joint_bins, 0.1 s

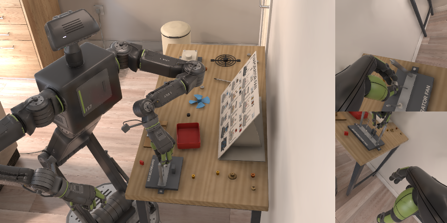R joints 87 94 -90 122 107 -55 -26, 354 -323 988, -5 4 -100, 66 75 0, 83, tips 15 -2 125, 24 96 125, 6 96 125, -10 40 66, -21 39 60. L joints 79 25 -88 123 44 -90 84, 416 4 962, 0 0 -100, -98 21 -1, 5, tips 15 -37 124, 24 -57 125, 6 -56 125, -10 -43 57, -21 -42 52. Torso joints 438. Base. Camera 1207 -816 2193, -51 56 -65, 78 62 -7

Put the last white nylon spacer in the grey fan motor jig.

128 128 128 128 128 128 128 220 128 128 128 128 128 128 128 128 128 128 128 128 128 128 128 127 128 128 128 127 128 128 0 128 128 128 128 128 128 128 128 128 128 128 128 128 128 128 128 128 128 128
